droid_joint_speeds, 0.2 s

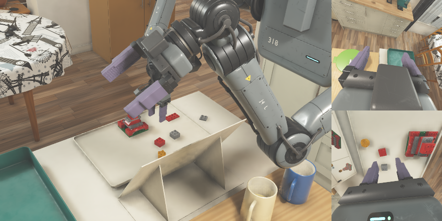R joints 16 88 -63 119 -47 -23 -80, 232 -436 139, 0 0 -100, 19 -98 0, 48. L joints 51 -10 -16 101 5 -98 14, 659 52 639, 79 -20 -58, -12 -98 17, 94. Torso joints 681. Base. Camera 939 553 984, -50 -66 -56, -81 59 3

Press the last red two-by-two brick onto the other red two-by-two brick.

[-0.15, -0.51, -0.14, -0.42, 0.23, -0.28, -0.31, 0.49, 0.00, 0.00, 0.00, 0.00, 0.00, 0.00, 0.00, 0.00, 0.000, 0.000, 0.000, 0.00]
